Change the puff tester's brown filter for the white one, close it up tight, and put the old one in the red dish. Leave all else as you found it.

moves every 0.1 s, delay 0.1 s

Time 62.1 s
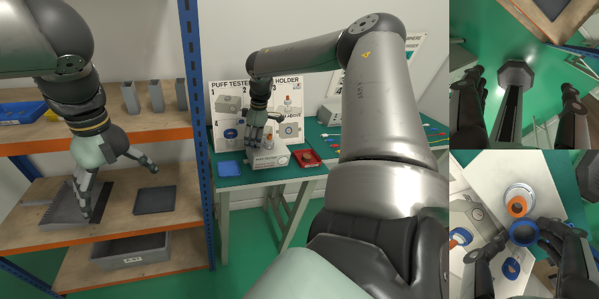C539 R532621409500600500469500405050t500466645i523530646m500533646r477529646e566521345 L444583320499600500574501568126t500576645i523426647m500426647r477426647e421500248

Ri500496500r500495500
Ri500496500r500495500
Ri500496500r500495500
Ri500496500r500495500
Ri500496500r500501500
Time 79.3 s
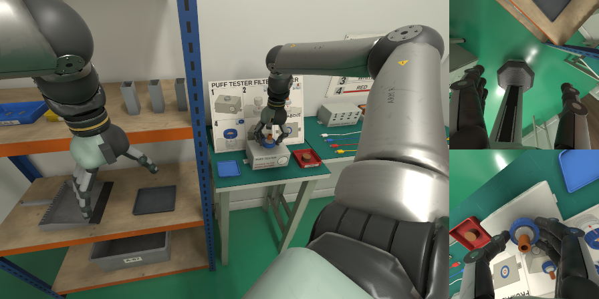C539 R545618405500600500408500540048t500467645i523526646m500533647r477526646e579524341 L444584321499600500574501568126t500576645i523426647m500426647r477426647e420500248

R499498500500555501500t500510498i500499500m500492499e497500502
R499499500500554501500t500508499i500501500m500493499r500501500
R499498500500554500500t500507499m500494499e497500501
R499498500500554500500t500506499i500502500e496499501
R499498500501543500500r500501500
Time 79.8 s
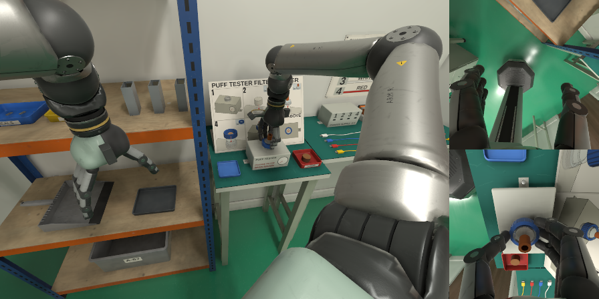C539 R545618405500600499488501599048t500467645i523525646m500533647r477526646e579524341 L444584321499600500574501568126t500576645i523426647m500426647r477426647e420500248

R500499500501530501500t500507499
R500499500500516501500t500508498m500493498
R500498499500505500500t500509498i500499500m500492498r500499500
Rt500510498
Rt500511498i500498500r500498500
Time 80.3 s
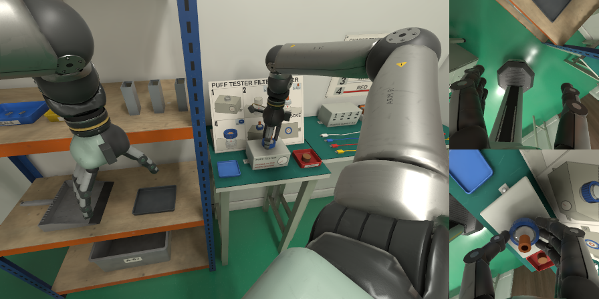C539 R545618405499600500536501593048t500467645i523527646m500533647r477527646e579525342 L444584321499600500574501568126t500576645i523426647m500426647r477426647e421500248

Rt500508499i500499500m500493499r500499500
R500498500501498500500t500502500i500501500m500498500
R500498500501496500500t500499500m500501500r500501500
R500498500500495500500i500502500
R500499499500490500500t500499500i500502500m500501500r500502500
R500499499501473500500i500502500m500502500r500502500
